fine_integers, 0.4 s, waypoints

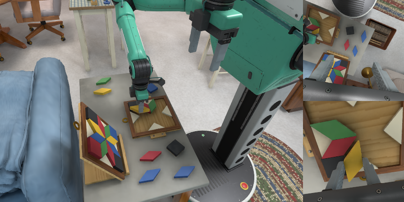R 443 -189 59, 1 0 -100, 18 98 0, 37. L 391 79 464, 0 -1 -100, 0 100 -1, 79. Camera 712 411 724, -35 -63 -69, -90 44 5
44336,-18875,5856,2851,31192,-54,3725,39112,7863,46380,-20,31384,-164,7950

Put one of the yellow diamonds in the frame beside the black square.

44098,-18766,5575,2853,31201,-44,3235,39121,7853,46362,-17,31381,-154,7950
